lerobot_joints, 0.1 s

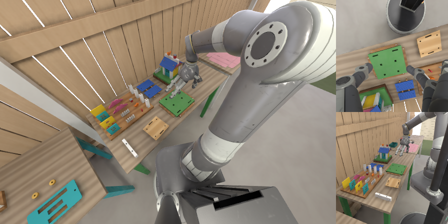R joints 59 13 55 113 -31 72 -125, 498 -76 275, -2 2 -100, -27 96 2, 91, tips 0 -64 176, 30 125 157, 0 50 178, -30 125 157. Torso joints 798. Base. Camera 8 143 813, 53 -11 -84, -20 -98 0
{"j1.pos": 59.3, "j2.pos": 13.2, "j3.pos": 54.6, "j4.pos": 113.0, "j5.pos": -30.9, "j6.pos": 71.6, "j7.pos": -125.1, "grip.pos": 59, "thumb_x.pos": 0.0, "thumb_y.pos": -64.3, "thumb_z.pos": 176.0, "index_x.pos": 30.3, "index_y.pos": 124.7, "index_z.pos": 156.8, "middle_x.pos": 0.0, "middle_y.pos": 49.5, "middle_z.pos": 178.0, "ring_x.pos": -30.3, "ring_y.pos": 124.7, "ring_z.pos": 156.8, "t1.pos": 798.0, "forward.pos": 0.0, "left.pos": 0.0, "turn_left.pos": 0.0}

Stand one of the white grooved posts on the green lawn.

{"j1.pos": 50.9, "j2.pos": 17.8, "j3.pos": 55.1, "j4.pos": 111.8, "j5.pos": -33.8, "j6.pos": 69.9, "j7.pos": -118.1, "grip.pos": 47, "thumb_x.pos": 0.0, "thumb_y.pos": -54.9, "thumb_z.pos": 176.1, "index_x.pos": 30.3, "index_y.pos": 125.0, "index_z.pos": 156.5, "middle_x.pos": 0.0, "middle_y.pos": 37.5, "middle_z.pos": 178.0, "ring_x.pos": -30.3, "ring_y.pos": 125.0, "ring_z.pos": 156.5, "t1.pos": 798.0, "forward.pos": 0.0, "left.pos": 0.0, "turn_left.pos": 0.0}
